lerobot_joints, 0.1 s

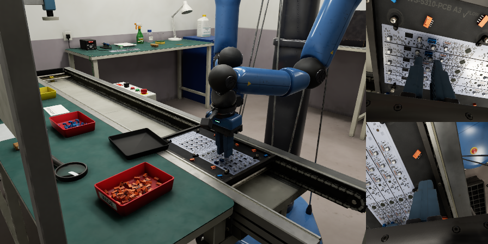R joints -34 -5 114 0 -108 -37, 342 -36 834, 0 0 -100, -95 31 0, 0. L joints -24 15 84 2 -106 -165, 466 37 811, -12 1 -99, -15 -99 1, 16. Torso joints 692. Base. Camera 1154 443 1215, -72 -59 -37, -64 77 0
{"right_j1.pos": -34.4, "right_j2.pos": -5.2, "right_j3.pos": 113.7, "right_j4.pos": 0.1, "right_j5.pos": -108.4, "right_j6.pos": -37.4, "right_grip.pos": 0, "left_j1.pos": -23.8, "left_j2.pos": 15.4, "left_j3.pos": 84.2, "left_j4.pos": 2.2, "left_j5.pos": -106.4, "left_j6.pos": -164.6, "left_grip.pos": 17, "t1.pos": 692.3, "forward.pos": 0.0, "left.pos": 0.0, "turn_left.pos": 0.0}

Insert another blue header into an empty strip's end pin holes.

{"right_j1.pos": -37.2, "right_j2.pos": -4.7, "right_j3.pos": 111.2, "right_j4.pos": 0.1, "right_j5.pos": -106.4, "right_j6.pos": -34.6, "right_grip.pos": 0, "left_j1.pos": -22.5, "left_j2.pos": 14.8, "left_j3.pos": 87.3, "left_j4.pos": 4.4, "left_j5.pos": -108.0, "left_j6.pos": -154.2, "left_grip.pos": 21, "t1.pos": 692.2, "forward.pos": 0.0, "left.pos": 0.1, "turn_left.pos": 0.0}
